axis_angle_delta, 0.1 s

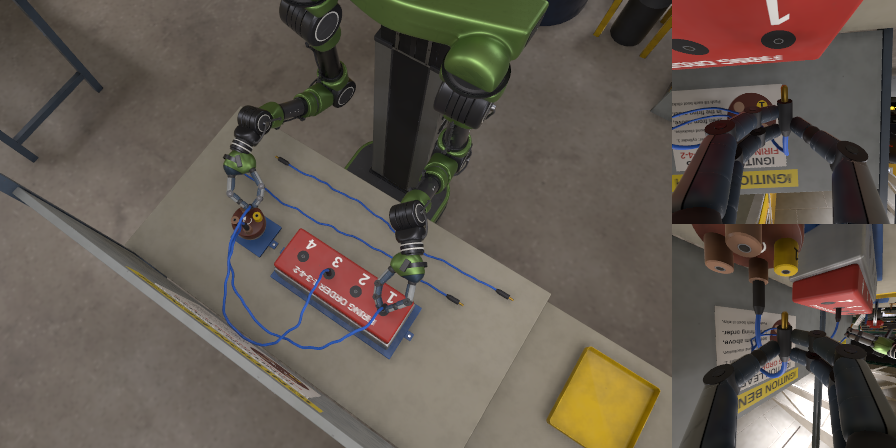R 518 -154 1051, 62 71 -34, -77 63 -10, 9, tips 0 -12 144, 12 15 145, -12 12 146. L 544 308 1055, 94 0 -33, 5 99 15, 9, tips 0 15 143, 12 -13 146, -12 -9 146. Base. Camera 740 387 2313, -23 -23 -95, -57 82 -6

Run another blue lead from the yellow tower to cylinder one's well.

right position: 0.0 0.3 0.0; rotation: 0.94 -0.32 0.08 0.7; gripper: 0.0; thumb: 0.0 2.6 -1.4; index: 0.0 -2.5 -1.3; middle: 0.0 -2.7 -1.5
left position: -0.2 -0.2 -0.1; rotation: -0.81 0.59 -0.09 1.0; gripper: 0.0; thumb: 0.0 -2.8 -1.6; index: 0.0 2.4 -1.2; middle: 0.0 2.6 -1.5
base: 0.0 0.0 0.0
